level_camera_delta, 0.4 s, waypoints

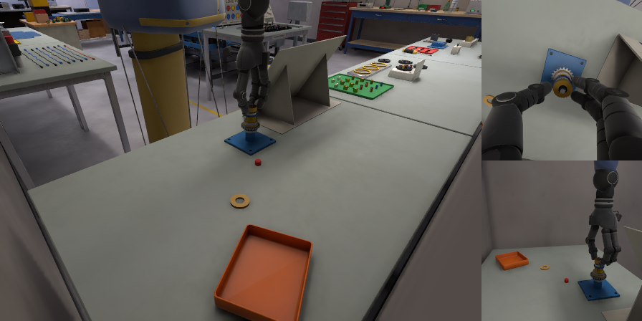R 31 296 746, 0 100 0, 53 0 85, 36, tips 0 -30 176, 15 28 178, -15 29 178. Base. Camera 425, 0 55 83, 100 0 0

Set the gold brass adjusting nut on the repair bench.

R500500502500592501501t500500500i500500500m500500500 B500500500
